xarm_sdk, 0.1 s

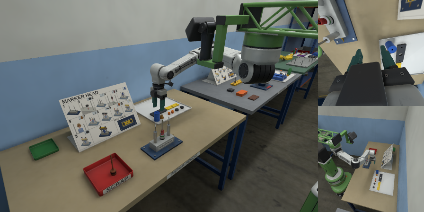R 756 212 967, 0 0 -100, 99 16 0, 54. Base. Camera -83 773 1484, 74 -50 -45, -56 -83 0
arm.set_servo_cartesian([756.0, 211.7, 967.3, -180.0, -0.1, 99.0])
arm.set_gripper_position(486)
base.move(0.0, 0.0, 0.0)

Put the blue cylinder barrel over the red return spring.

arm.set_servo_cartesian([800.9, 188.0, 945.9, -180.2, 0.0, 98.9])
base.move(0.0, -0.2, 0.0)
